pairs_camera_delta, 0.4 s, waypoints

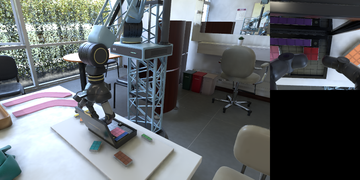R -147 128 698, 0 92 39, -75 -26 60, 25, tips 0 -25 158, 30 125 157, 0 23 160, -30 124 157. Base. Camera 438, 1 -92 -38

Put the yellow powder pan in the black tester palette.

position x=-69 y=-32 z=+61 rotation rx=+0.0 ry=-0.5 rz=-0.3 grip=-8 thumb thumb_x=+0 thumb_y=+3 thumb_z=+0 index index_x=+0 index_y=-4 index_z=+3 middle middle_x=+0 middle_y=-6 middle_z=-2 ring ring_x=+0 ring_y=-3 ring_z=+3 | base forward=+1 left=+0 turn_left=+0.0
